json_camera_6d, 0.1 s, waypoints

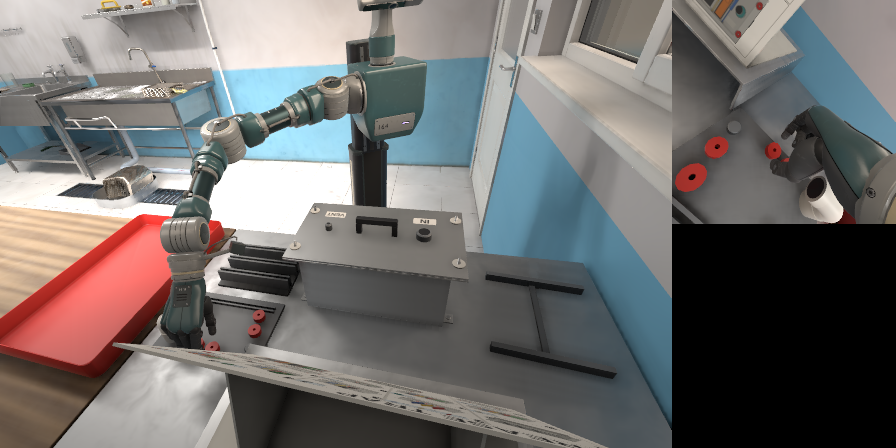R -262 239 635, 9 82 57, 0 57 -82, 22, tips 15 21 124, 15 73 125, 6 43 74, -10 40 66, -21 39 60. Base. Camera 587, -9 -81 -58
{"arm": {"position": [-0.262, 0.239, 0.635], "rotation": [0.996, -0.072, -0.047, 0.003, 0.571, -0.821], "gripper": 0.022, "thumb": [0.015, 0.021, 0.124], "index": [0.015, 0.073, 0.125], "middle": [0.006, 0.043, 0.074], "ring": [-0.010, 0.040, 0.066], "little": [-0.021, 0.039, 0.060]}, "base": [0.000, 0.000, 0.000]}

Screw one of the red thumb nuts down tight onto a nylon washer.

{"arm": {"position": [-0.262, 0.249, 0.642], "rotation": [0.996, -0.072, -0.047, 0.003, 0.571, -0.821], "gripper": 0.020, "thumb": [0.015, 0.024, 0.124], "index": [0.015, 0.072, 0.125], "middle": [0.007, 0.043, 0.074], "ring": [-0.010, 0.041, 0.066], "little": [-0.021, 0.039, 0.059]}, "base": [0.000, -0.001, 0.000]}
